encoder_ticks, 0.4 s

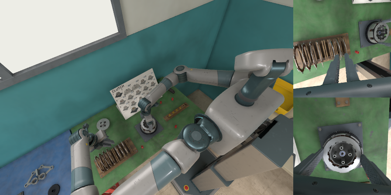R joints 74 -16 -98 83 75 -86 26, 427 246 98, 0 -2 -100, -97 26 0, 109. L joints 96 96 -103 107 -73 80 8, 398 549 220, 0 -35 -94, -2 -94 35, 16. Torso joints 817. Base. Camera -1 473 1065, 53 -30 -80, -57 -82 -8
2889,1864,935,2989,2903,1073,2341,109,3145,3135,876,3265,1222,2962,2138,16,817,0,0,2048

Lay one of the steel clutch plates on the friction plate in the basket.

2886,1863,932,2987,2900,1076,2340,99,3162,3137,805,3327,966,2951,2241,16,817,0,0,2048
